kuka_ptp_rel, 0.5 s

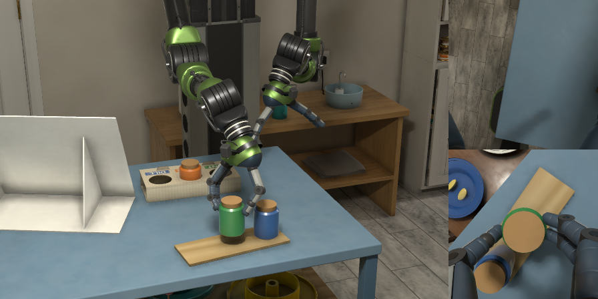R joints 3 40 58 19 -55 116, 815 -273 96, 31 -30 -90, -69 -72 0, 48, tips 0 -33 145, 12 32 146, -12 33 146. L joints -30 -1 120 19 -83 122, 467 2 94, 33 10 -94, 11 -99 -7, 126, tips 0 102 127, 12 -103 129, -12 -102 129. Torso joints 671. Base. Camera 2184 -733 807, -88 29 -37, 31 95 -1

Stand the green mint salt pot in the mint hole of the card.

R: PTP_REL {A1 -1.22, A2 -10.53, A3 26.57, A4 -3.01, A5 -14.99, A6 6.37}
R: GRIP(33.2)
